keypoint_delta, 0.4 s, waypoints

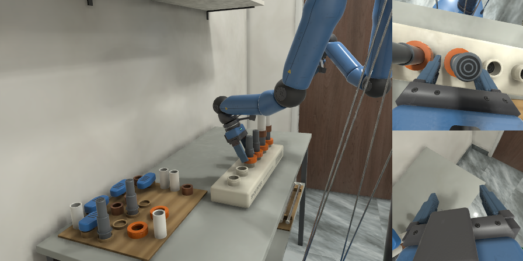R 535 173 1596, -23 71 67, 94 0 33, 94. L 184 435 1170, 41 89 -21, -45 0 -89, 70. Base. Camera 542, -1 27 96, 100 5 0

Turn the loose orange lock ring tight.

R500499499 L500500442581501600418501600 B500500500
